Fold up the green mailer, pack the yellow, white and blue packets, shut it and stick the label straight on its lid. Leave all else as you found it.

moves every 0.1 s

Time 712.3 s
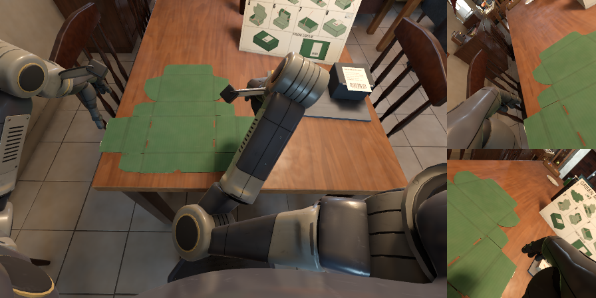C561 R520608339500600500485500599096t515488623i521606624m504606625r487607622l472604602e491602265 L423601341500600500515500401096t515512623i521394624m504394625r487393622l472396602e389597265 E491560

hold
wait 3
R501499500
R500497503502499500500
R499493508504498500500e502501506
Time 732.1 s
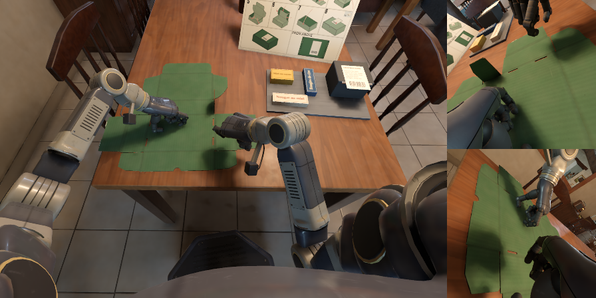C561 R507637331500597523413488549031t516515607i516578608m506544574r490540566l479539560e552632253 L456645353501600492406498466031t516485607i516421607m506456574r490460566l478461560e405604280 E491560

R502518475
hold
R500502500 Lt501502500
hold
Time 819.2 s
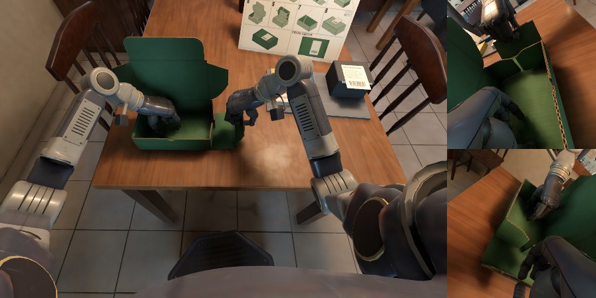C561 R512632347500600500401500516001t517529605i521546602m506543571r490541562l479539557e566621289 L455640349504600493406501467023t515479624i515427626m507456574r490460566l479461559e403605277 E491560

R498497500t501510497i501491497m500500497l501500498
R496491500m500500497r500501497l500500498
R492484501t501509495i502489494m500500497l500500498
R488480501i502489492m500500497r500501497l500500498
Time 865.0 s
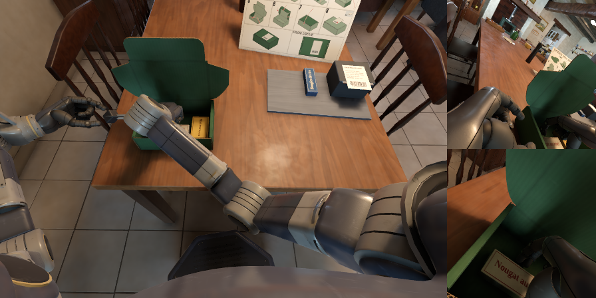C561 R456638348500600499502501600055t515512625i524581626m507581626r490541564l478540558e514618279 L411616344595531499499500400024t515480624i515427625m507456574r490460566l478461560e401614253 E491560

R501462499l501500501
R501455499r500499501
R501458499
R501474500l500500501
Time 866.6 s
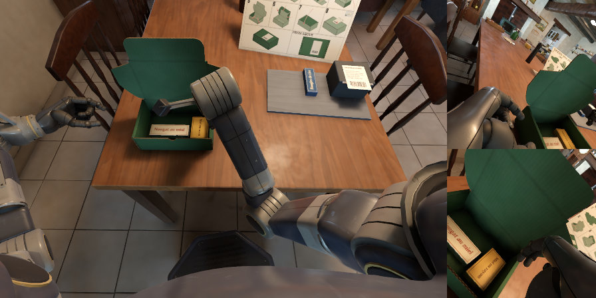C561 R491613342506600506480495598058t515510625i524583626m507583626r490540566l479539560e527624276 L411616344595531499499500400024t515480624i515427625m507456574r490460566l478461560e401614253 E491560

R551500496502490497500
R549500502503489497500
R546500510503488496500
R542501520503486495500
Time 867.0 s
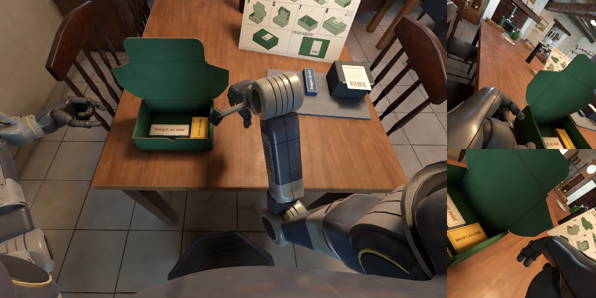C561 R515613343509599513461492592058t515510625i524583626m507583626r490540566l479539560e536628273 L411616344595531499499500400024t515480624i515427625m507456574r490460566l478461560e401614253 E491560

R539502527504485495500
R538502531505484495500
R538502531505483495500
R538502531505483495500
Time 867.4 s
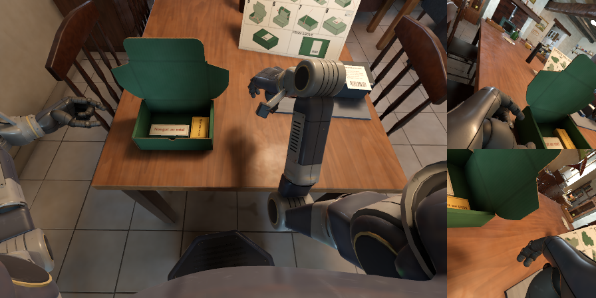C561 R532614356513597521439490579058t515510625i524583626m507583626r490540566l479539560e541626280 L411616344595531499499500400024t515480624i515427625m507456574r490460566l478461560e401614253 E491560

R538502531505484495500
R537502531505484495500
R538502531505483495500
R538502531505483495500
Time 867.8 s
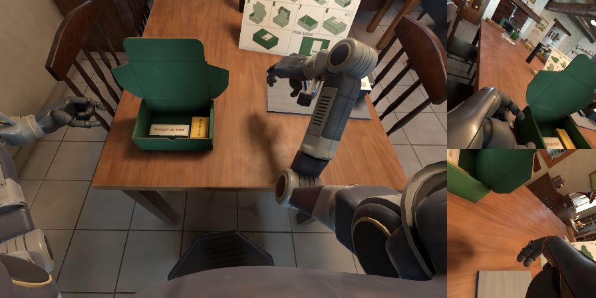C561 R546615369513594530423491563058t515510625i524583626m507583626r490540566l479539560e546621291 L411616344595531499499500400024t515480624i515427625m507456574r490460566l478461560e401614253 E491560

R538502530505483495500
R538502530505484495500e519479528
R538502530505484495500
R537502531505483495500
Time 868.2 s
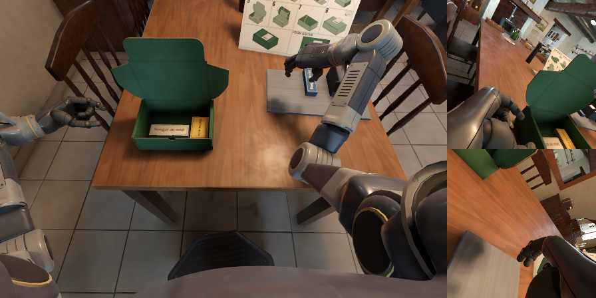C561 R565616385511591541408494538058t515510625i524583626m507583626r490540566l479539560e555612303 L411616344595531499499500400024t515480624i515427625m507456574r490460566l478461560e401614253 E491560

R537502531505483495500
R537502530505484495500
R535502528504485495500
R522501517503491497500
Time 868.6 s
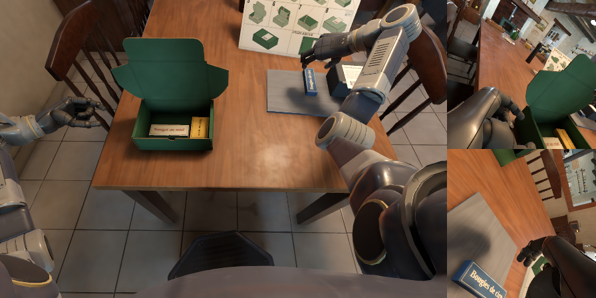C561 R581617399506587548401499513058t515510625i524583626m507583626r490540566l479539560e569596313 L411616344595531499499500400024t515480624i515427625m507456574r490460566l478461560e400614253 E491560

R507500505502497499500
hold
hold
hold
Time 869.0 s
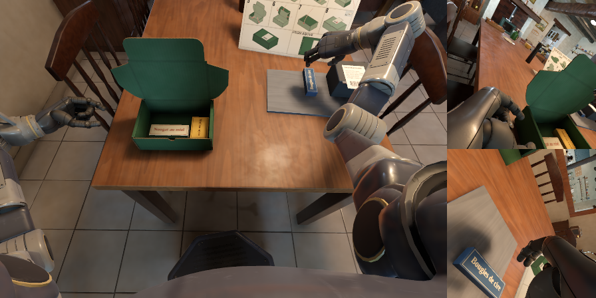C561 R583617401505587550401500510058t515510625i524583626m507583626r490540566l479539560e571594314 L411616344595531499499500400024t515480624i515427625m507456574r490460566l478461560e401614253 E491560

hold
hold
R499500498
hold
hold
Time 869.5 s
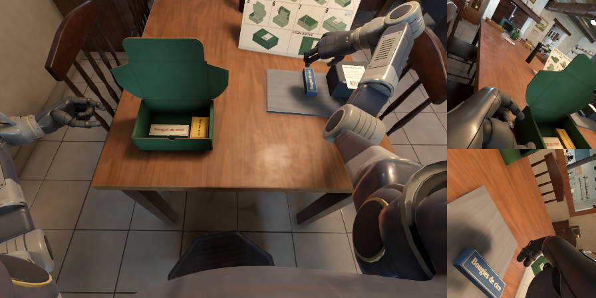C561 R583618400505587550401500510058t515510625i524583626m507583626r490540566l479539560e571594314 L411616344595531499499500400024t515480624i515427625m507456574r490460566l478461560e400614253 E491560

hold
R500519500
R500537501
R500537500
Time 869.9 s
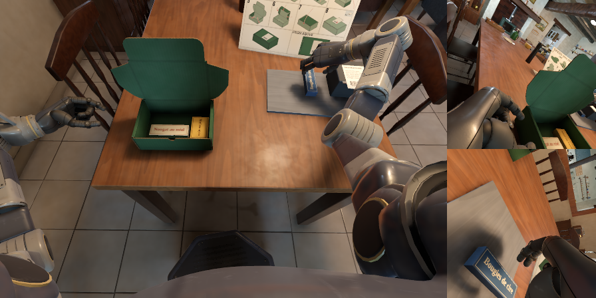C561 R583626401505587549401500510058t515510625i524583626m507583626r490540566l479539560e571597312 L411616344595531499499500400024t515480624i515427625m507456574r490460566l478461560e400614253 E491560

R500528500
R500524499
R500520498
R500512498
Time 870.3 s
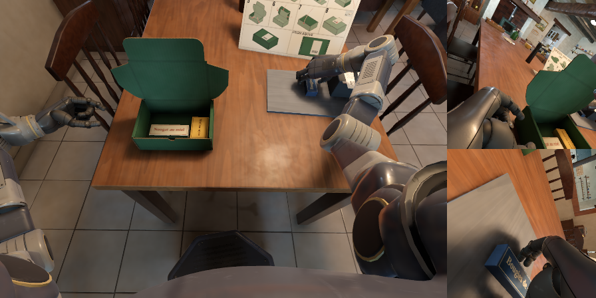C561 R582638401505587550401500510058t515510625i523583626m507583626r490540566l479539560e570599311 L411616344595531499499500400024t515480624i515427625m507456574r490460566l478461560e400614253 E491560

hold
hold
hold
Rt500505500i501495500m500495500
hold
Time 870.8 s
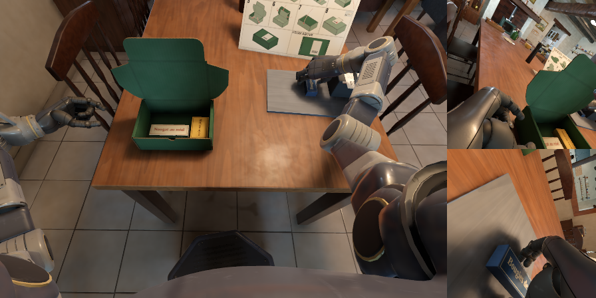C561 R582638401504586550401499510054t515512625i523582625m507581626r490540566l479539560e571599311 L411616344595531499499500400024t515480624i515427625m507456574r490460566l478461560e401614253 E491560

Rt500505500m500494500
Rt500504500i500495500m500494500
Rt500504500m500494500
Rt500504500m500494500
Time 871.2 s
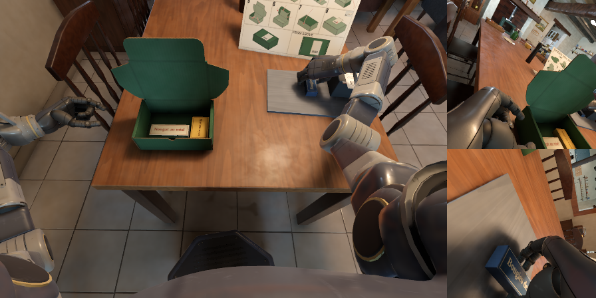C561 R582638401504586550401499510045t515518625i523581626m507573626r490540566l479539560e571599311 L411616344595531499499500400024t515480624i515427625m507456574r490460566l478461560e401614253 E491560

Rt500504500i501495500m500494500
Rt500504500m500494500
Rt500501500m500497500
R502502499t500499500i501495500m500499499
hold
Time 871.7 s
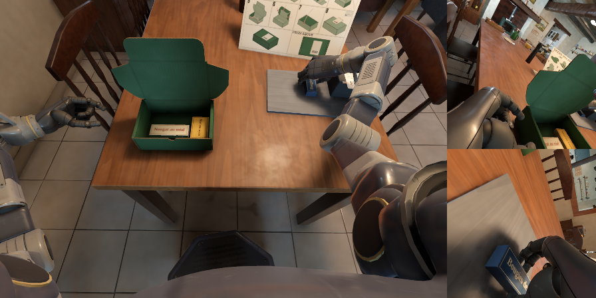C561 R582638401504586550401499510041t515518625i523579626m507569626r490540566l479539560e571599311 L411616344595531499499500400024t515480624i515427625m507456574r490460566l478461560e401614253 E491560

Ri500495500
hold
Ri500495500
Ri501494500
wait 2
Ri500493500
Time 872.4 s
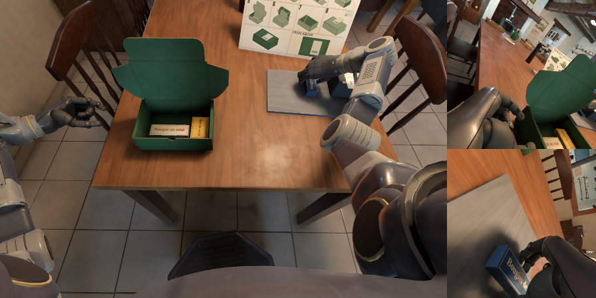C561 R582638401504586550401499510040t515518625i523576626m507570625r490540566l479539560e571599311 L411616344595531499499500400024t515480624i515427625m507456574r490460566l478461560e401614253 E491560

hold
Ri500492499
Ri501492499
Ri501492499
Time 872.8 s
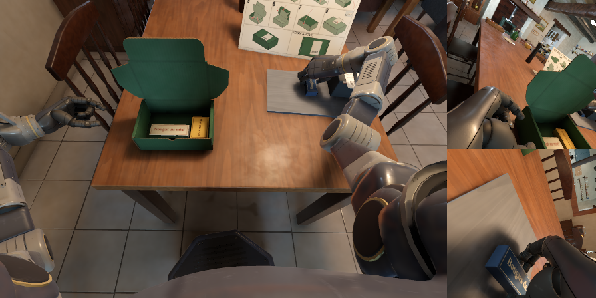C561 R582638401504586550401499510038t515518625i523571626m507570625r490540566l479539560e571599311 L411616344595531499499500400024t515480624i515427625m507456574r490460566l478461560e401614253 E491560

hold
Ri500494500
Rt500505499i500498499m500499499
Rt500511498i500496499m499496499r500501498l500500498
Rt501516497i499493498m499494498r500500497
Rt501515497i499491498m499493498r500500497l501500497
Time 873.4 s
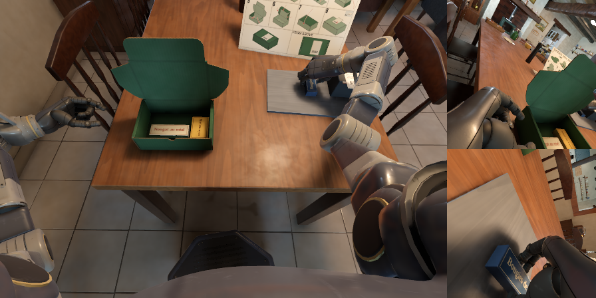C561 R582638401505586550401499510035t515520624i523569625m506569625r490540565l479540559e571599311 L411616344595531499499500400024t515480624i515427625m507456574r490460566l478461560e401614253 E491560

Rr500500497
Rm500492498r500500497l501501498
Rr500500497l500500498
Rr500500497l500500498
hold
Rr500501497l500501498
hold
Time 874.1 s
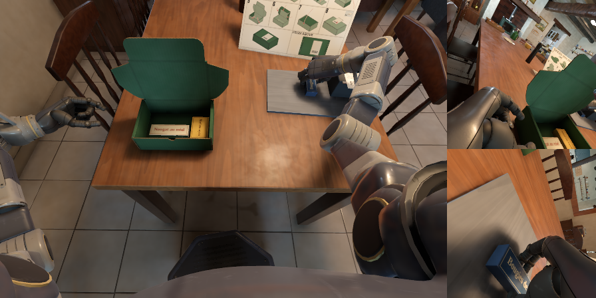C561 R582638401505586550401499510033t515520624i523569625m506568625r490541558l479540553e571599311 L411616344595531499499500400024t515480624i515427625m507456574r490460566l478461560e401614253 E491560

hold
R502491499t500514498r500501499l500501498
R501470499
R500452500
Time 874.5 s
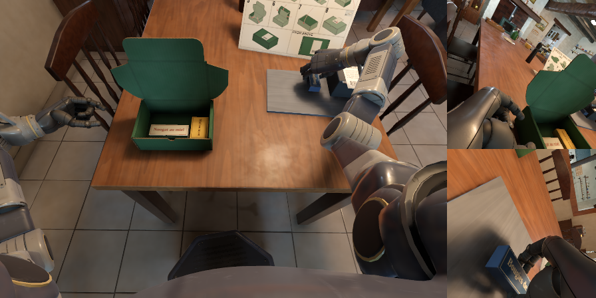C561 R582629401505587550401500511033t515520625i523568625m506568625r490542557l478542551e570598311 L411616344595531499499500400024t515480624i515427625m507456574r490460566l478461560e400614252 E491560

R499447498t500511498i500495499m500496499r499501499
R490459491499504501500t500512498i500494499m500495499
R476480479497511503500t500514497i500493498m500494498r499501499
R466495470496515504500t501515497i499492498m500493497
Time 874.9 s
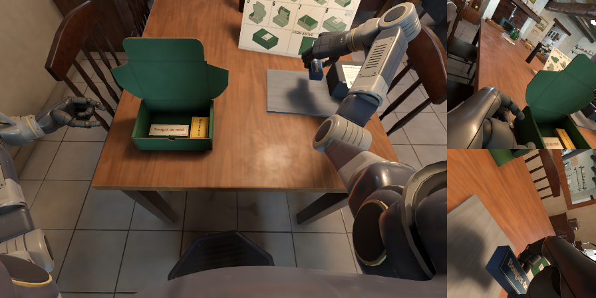C561 R578616397507588548402498518034t514520625i524568625m506568625r490542556l478542551e566600311 L411616344595531499499500400024t515480624i515427625m507456574r490460566l478461560e400614253 E491560

R463498467495516505500e467534479
R463498467495516505500e468529478
R463498467495517505500
R463499467495517506500
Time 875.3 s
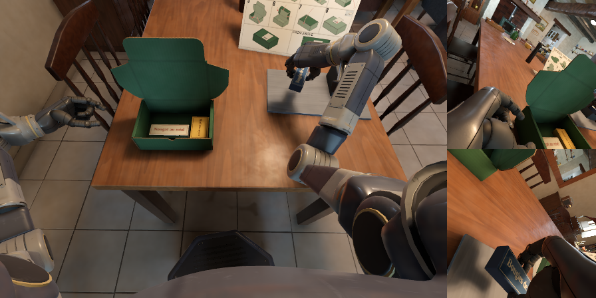C561 R559615380512592538411493546033t514520625i524568625m507568625r489543556l478542551e553614301 L411616344595531499499500400024t515480624i515427625m507456574r490460566l478461560e400614253 E491560

R463499467496516506500
R464498467496516505500
R464497468495516505500
R464497468495516505500
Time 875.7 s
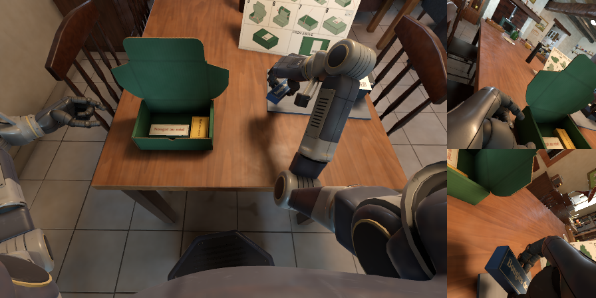C561 R545614368513594530424490564033t514520625i524568625m507568625r489543556l478542551e544622288 L411616344595531499499500400024t515480624i515427625m507456574r490460566l478461560e400614253 E491560

R464498468495517505500
R464498467495517505500
R464498467495516505500
R464498467495516505500
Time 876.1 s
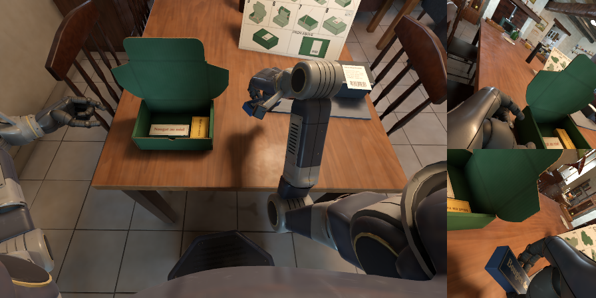C561 R526614352512597519446491584033t514520625i524568625m507568625r489543556l478542551e540627278 L411616344595531499499500400024t515480624i515427625m507456574r490460566l478461560e401614253 E491560

R464498467495517505500
R463498472496516504500
R459499480497514500500t502515497
R454500489498512496500
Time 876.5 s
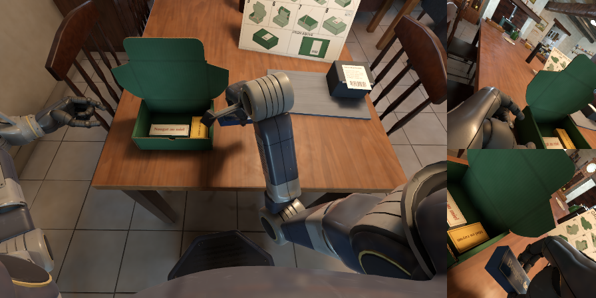C561 R508613341514598511467494594033t515520625i524568625m507568625r489543556l478542551e535627274 L411616344595531499499500400024t515480624i515427625m507456574r490460566l478461560e400614253 E491560

R451501498499511493500
R449501502500510490500e468485513
R449501503500509489500
R449501503500509490500
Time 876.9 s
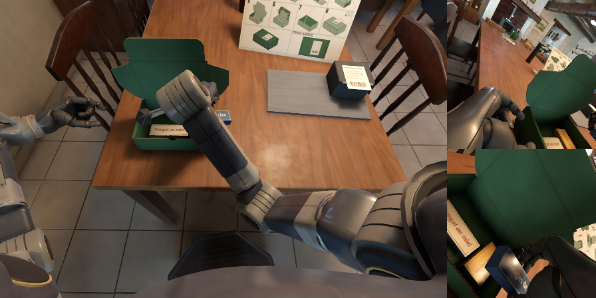C561 R486614342530595507482499598033t515520625i524568625m507568625r489543556l478542551e522621279 L411616344595531499499500400024t515480624i515427625m507456574r490460566l478461560e401614253 E491560

R449501503500509490500
R449501503501509490500
R452502504501509491500
R456505505500508492500
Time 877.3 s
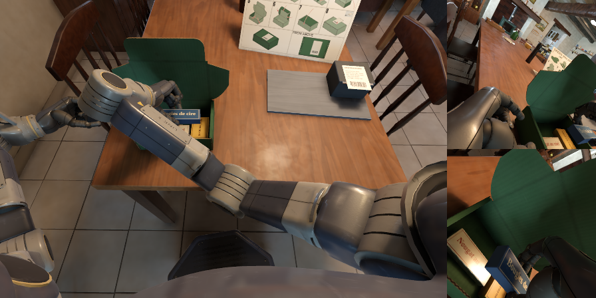C561 R467615344543590503494500600033t515520625i524568625m507568625r489543556l478542551e505608285 L411616344595531499499500400024t515480624i515427625m507456574r490460566l478461560e401614253 E491560

R465513507500506494500
R476518509500504496500
R489512505500502498500
hold
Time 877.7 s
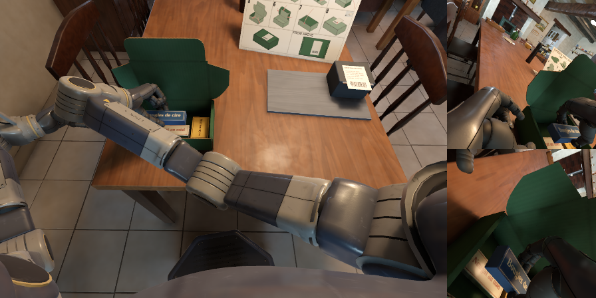C561 R455620346551586499502500600033t515520625i524568625m507568625r489543556l478542551e496597286 L412616344595531499499500400024t515480624i515427625m507456574r490460566l478461560e401615253 E491560

hold
hold
hold
R502500500
hold
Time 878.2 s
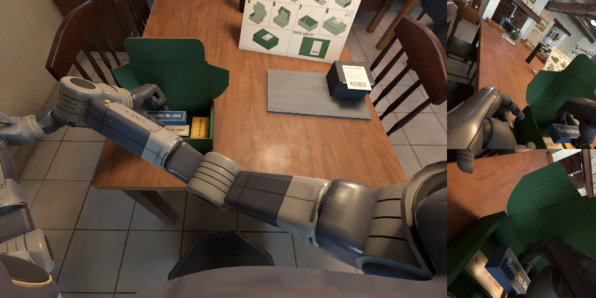C561 R455620347550586499501500600033t515520625i524568625m507568625r489543556l478542551e497598286 L412616344595531499499500400024t515480624i515427625m507456574r490460566l478461560e401615253 E491560

R502499500
hold
hold
R501513500
R501526501
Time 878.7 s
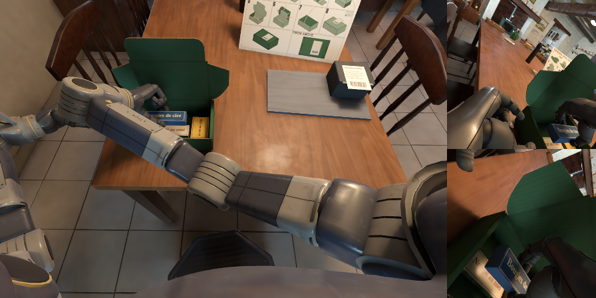C561 R456623347550586499501500600033t515520625i524568625m507568625r489543556l478542551e497598286 L412616344595531499499500400024t515480624i515427625m507456574r490460566l478461560e401615253 E491560

R501527501
R501521500
R501517499
R501513499
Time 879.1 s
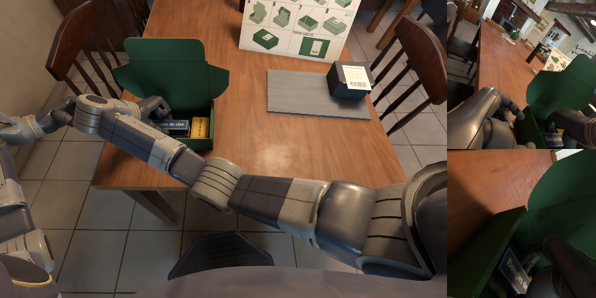C561 R456633347550586499502500600033t515520625i524568625m507568625r489543556l478542551e498601285 L412616344595531499499500400024t515480624i515427625m507456574r490460566l478461560e401615253 E491560

R501507499
R501502499
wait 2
Rt501508499i499496499m500497499
R502500499500501500500t501500500i500500501m500499500
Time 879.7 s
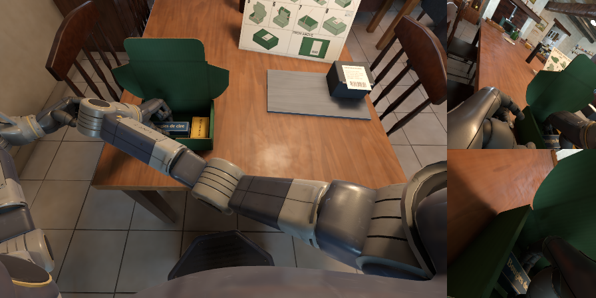C561 R455635348550586499501500600034t515519625i523568625m507568625r489543556l478542551e499601285 L411616344595531499499500400024t515480624i515427625m507456574r490460566l478461560e401615253 E491560

R502499499t500499500i500502500m500501500
R501496499t500498500i500503500m500503500
R501478499t500497500i500504500m500504500
R502460499501499501500t500493500i500509500m500509500r500499502l500499501
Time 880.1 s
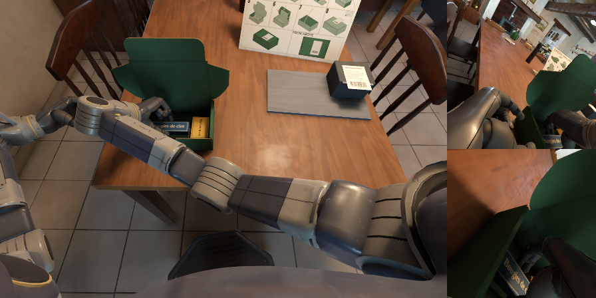C561 R456633347551586499502500600038t515517625i523570626m507570625r489543556l478542551e498600285 L412616344595531499499500400024t515480624i515427625m507456574r490460566l478461560e401614253 E491560

R504457496505498502500t500496500r501497503l501497503
R506463492509498504500t500499500r500498506l501498505
R508469490512497505500i500502500r500499504
R509472489514496506500r500500503l500500502
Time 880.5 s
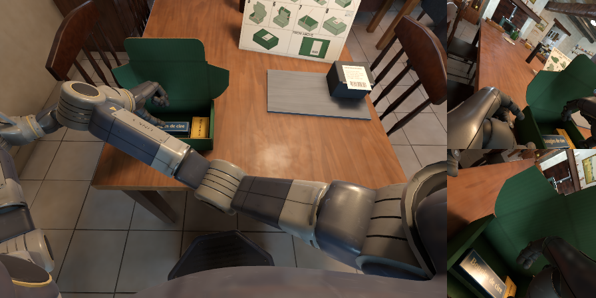C561 R457614345545588512499487599050t515513625i524579626m507579625r490540561l479539555e501603285 L412616344595531499499500400024t515480624i515427625m507456574r490460566l478461560e401615253 E491560

R509473488515496506500t500501500r500500502l500500502
R509475489514497506500r500500502
R506485493508498503500r500500502
R503495498r500500502l501500502
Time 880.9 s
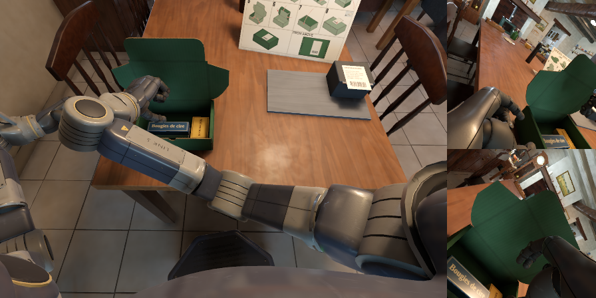C561 R460605342537588531496469595050t515514625i524579626m507579625r490540564l478539557e506610283 L411616344595531499499500400024t515480624i515427625m507456574r490460566l478461560e401615253 E491560

Rr500500502
Rr500500502
Rm499501500l500500501
Rt500497500i499504500m499496499
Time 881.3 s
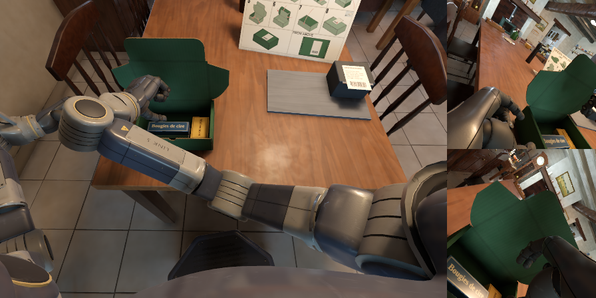C561 R460605342537588530495469595050t515514625i524579626m507579625r490540566l479539559e506609283 L411616344595531499499500400024t515480624i515427625m507456574r490460566l478461560e401614253 E491560

Rt500489501i497513501m498480488
Rt500480500i494521500m499467469
Rt500478498i494520498m500472460
Ri495513497m501486468
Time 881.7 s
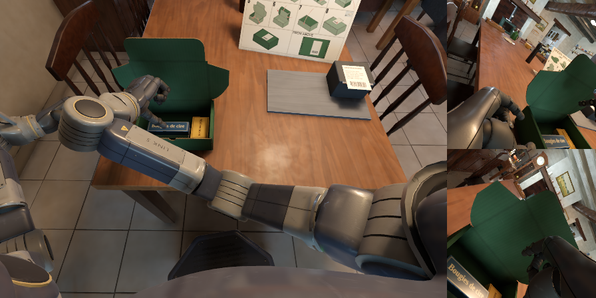C561 R460605342537588530495469595066t515493624i517602625m505545588r490540566l479539560e506609283 L411616344595531499499500400024t515480624i515427625m507456574r490460566l478461560e401615253 E491560

R501499499t500492498m501499483
Rm501499491
Rm500500495
R502498499502500501500t500509501i499496501m500499497 L505500499t500505500i499495500
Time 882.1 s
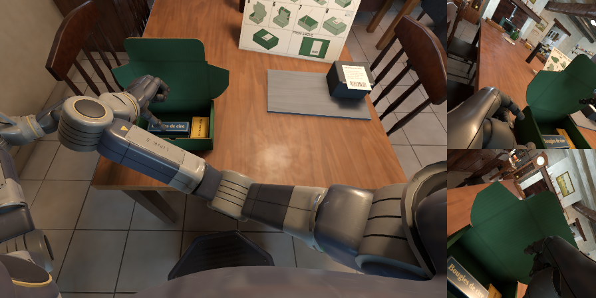C561 R460604342537588531495469595072t515488623i515606624m506544575r490540566l479539560e506609283 L412616344595531499499500400024t515480624i515427625m507456574r490460566l478461560e401615253 E491560

R506491501507498504500t500512502i499488502 L522504500t500512500i499488500
R510483503513496507500t500513501i500488501 L541508500i500489500
R512480504515495509500t500505500i500494500 L550509500
R512480504516495509500t500504500i500496500 L547509500
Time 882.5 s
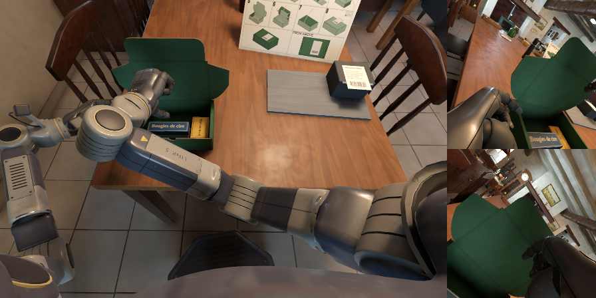C561 R463597344525583549494451587053t515501624i515593625m506544574r490540566l479539560e511614282 L429620344595531499499500400041t515491624i515415625m507456574r490460566l478461560e409621250 E491560

R511480504516496509500t500504500i500495500 L528510500i500499500
R511480505516496508500t501513501i501486501m500500497r500501498l500500498 L509511500
R511481505516495508500t500505500i500496500m500500499r500500499l501500500 L501512500
R511481504516495509500t500497500i500504500m500500501r500500501l500500501 L500512499
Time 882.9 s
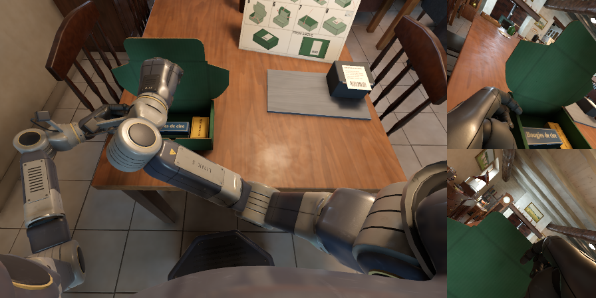C561 R467588347511571569496431572040t515509625i515584626m506543573r490540565l479539559e520620280 L433625345595530499499500400042t516492624i515415625m507456574r490460566l478461560e414623249 E491560

R512481504516495509500r500500501l500500501 L501511499
R512482508516496508500m500500501 L501512499
R507486523517497505500 L501512499
R503491536516499502500 Lt493500500i495500500
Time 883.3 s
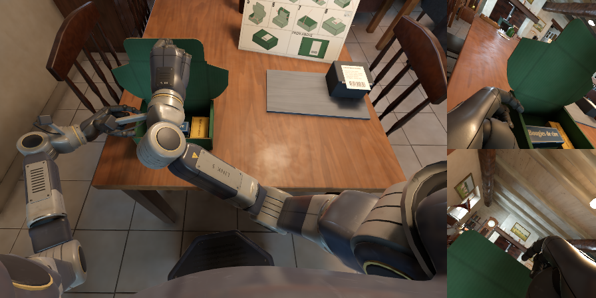C561 R470580356501552585500415552049t515503625i515591626m506543574r490540566l478539560e529624279 L432627345595530500499502400041t522491624i520414626m507456574r490460566l478461560e414624250 E491560

R501498533510500501500 Lt491501500
R500503523 L502509500t490501500i493501500
R500504517 Lt489501500
R501504515 Lt488501499i492500499
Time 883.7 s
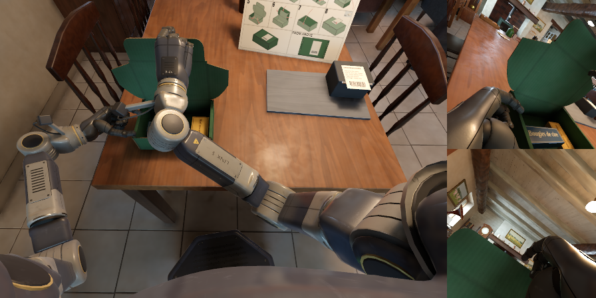C561 R470581365501547588501412547049t515503625i515591626m506543574r490540566l478539560e531624282 L432626345596529500499502400041t521492625i519415626m507456574r490460566l478461560e414624250 E491560

R501502510 Lt490499499i494500499
Lt493493500i496506500m500500499r500500499l500500499
Lt495486499i497513499m500500497r500500497l501500497
Lt495489500i497511499
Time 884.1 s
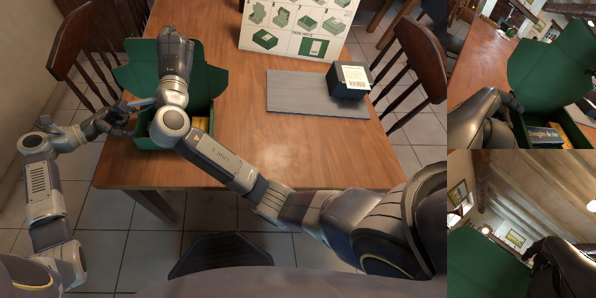C561 R470581368501547588501412547049t515503625i515591626m506543574r490540566l478539560e531623282 L432627345596530500499502400036t522487624i519416626m507456572r490460564l479461558e414624250 E491560

Lt494493500i496508499m500500497r500500497l501499497
Lt494500500i496505499m500500497r500500497l500500498
Lt494501500i496503500m500500497l500500498
R499499499 Lt494503500i496502500m500500497r499499498l500499498
